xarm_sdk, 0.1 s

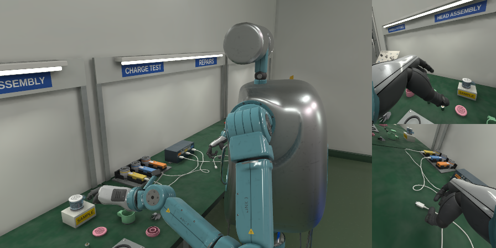R 321 -535 38, -12 32 -94, 94 34 0, 10, tips 17 29 106, 17 65 108, 6 43 74. L 469 277 207, 65 -44 -62, -74 -55 -39, 57, tips 15 3 125, 15 -96 125, 7 -44 74. Base. Camera -34 907 656, 34 -90 -26, -94 -34 -2
right.set_servo_cartesian([321.3, -534.5, 37.6, 180.0, -20.0, 109.7])
right.set_gripper_position(90)
right.move_thumb(17.1, 29.2, 106.1)
right.move_index(17.5, 65.3, 107.6)
right.move_middle(6.4, 43.4, 73.7)
left.set_servo_cartesian([469.1, 276.6, 206.9, -148.1, -43.1, -76.7])
left.set_gripper_position(506)
left.move_thumb(14.9, 2.6, 124.8)
left.move_index(15.0, -95.6, 125.4)
left.move_middle(6.6, -43.7, 74.4)
base.move(0.0, 0.0, 0.0)

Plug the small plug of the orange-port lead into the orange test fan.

right.set_servo_cartesian([319.9, -534.2, 37.1, 180.0, -20.1, 110.6])
right.move_middle(6.4, 43.4, 73.8)
left.set_servo_cartesian([469.1, 276.7, 206.9, -148.1, -43.1, -76.7])
left.set_gripper_position(507)
left.move_thumb(14.9, 2.7, 124.7)
left.move_index(15.1, -95.5, 125.4)
left.move_middle(6.6, -43.7, 74.5)
